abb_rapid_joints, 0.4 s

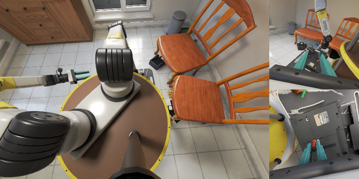R joints 44 98 -21 104 -26 -32 -56, 196 -384 384, 0 0 -100, 64 -77 0, 16. L joints 22 83 24 94 29 50 30, 456 -98 706, -39 -85 -34, -91 42 0, 40. Camera -100 -44 1375, 23 -28 -93, -77 -64 0
T_ROB_R: MoveAbsJ [43.8,98.4,-20.6,104.0,-26.1,-31.9,-56.1], vmax, fine, tool0;
T_ROB_R: g_MoveTo 16.3;
T_ROB_L: MoveAbsJ [21.7,82.6,24.3,93.9,29.3,50.2,30.2], vmax, fine, tool0;
T_ROB_L: g_MoveTo 40.3;

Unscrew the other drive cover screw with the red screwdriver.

T_ROB_R: MoveAbsJ [27.6,107.1,-33.3,103.4,-35.4,-42.4,-79.5], vmax, fine, tool0;
T_ROB_R: g_MoveTo 0.3;
